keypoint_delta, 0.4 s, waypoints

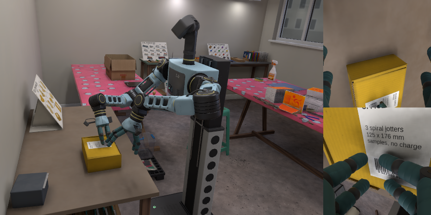R -247 637 1202, 29 86 -42, -25 49 83, 12, tips 19 -18 131, 19 10 128, -19 16 130, -19 -18 131. L -138 557 1018, -39 91 -15, -85 -42 -33, 112, tips 19 66 131, 19 -66 131, -19 -66 131, -19 66 131. Base. Camera 729, 2 34 94, 100 -6 0

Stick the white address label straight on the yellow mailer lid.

R492458523519466443486533558t500470500i500553500m500532501r500470500 L499501498499501500499500500t500499500i500500500m500500500r500500500 B500500500
